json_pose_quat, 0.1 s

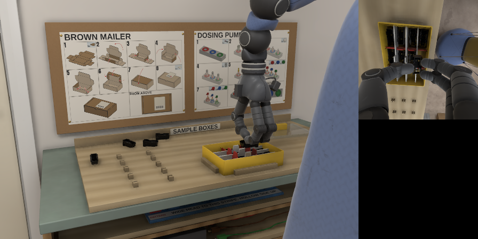R 554 -94 91, 1 1 -100, -100 6 -1, 14, tips 0 -21 159, 15 15 160, -15 15 161. Base. Camera -125 426 364, 88 -41 -25, -42 -91 -1
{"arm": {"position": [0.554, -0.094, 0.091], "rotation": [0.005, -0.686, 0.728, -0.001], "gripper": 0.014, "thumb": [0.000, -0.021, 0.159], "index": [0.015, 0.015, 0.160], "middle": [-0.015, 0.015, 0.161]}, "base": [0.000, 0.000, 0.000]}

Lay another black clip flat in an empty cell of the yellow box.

{"arm": {"position": [0.543, -0.095, 0.086], "rotation": [0.001, -0.686, 0.727, 0.003], "gripper": 0.000, "thumb": [0.000, -0.015, 0.155], "index": [0.015, 0.010, 0.158], "middle": [-0.015, 0.010, 0.158]}}
